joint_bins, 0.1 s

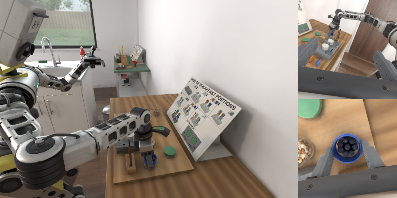R joints 87 74 -92 95 -100 78 48, 462 -431 54, 17 -8 -98, -43 -90 0, 55. L joints 41 41 -3 98 -50 89 -40, 409 183 312, -8 -99 -7, -99 7 8, 110. Torso joints 397. Base. Camera 226 -802 544, 47 77 -44, 86 -51 2

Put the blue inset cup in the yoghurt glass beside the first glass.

131 128 130 129 129 133 128 98 128 128 128 128 128 128 128 255 128 128 128 128
